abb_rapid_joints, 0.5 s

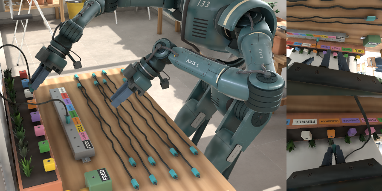R joints 93 11 -100 66 60 -50 54, 691 0 162, 69 19 -70, -27 96 0, 14. L joints 67 63 -71 132 44 -69 58, 478 193 158, 69 -17 -70, 24 97 0, 24. Torso joints 359. Base. Camera 767 1131 688, -33 -82 -46, -93 37 0
T_ROB_R: MoveAbsJ [92.6,11.3,-99.9,66.3,60.3,-49.9,54.1], vmax, fine, tool0;
T_ROB_R: g_MoveTo 13.6;
T_ROB_L: MoveAbsJ [67.2,62.8,-71.1,131.7,44.1,-69.0,58.0], vmax, fine, tool0;
T_ROB_L: g_MoveTo 23.6;
Set_torso [358.9];
Set_base [0.0,0.0,0.0];

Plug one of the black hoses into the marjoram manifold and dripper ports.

T_ROB_R: MoveAbsJ [89.4,10.1,-100.3,62.7,59.3,-47.7,52.9], vmax, fine, tool0;
T_ROB_R: g_MoveTo 0.3;
Set_base [0.1,0.0,0.0];
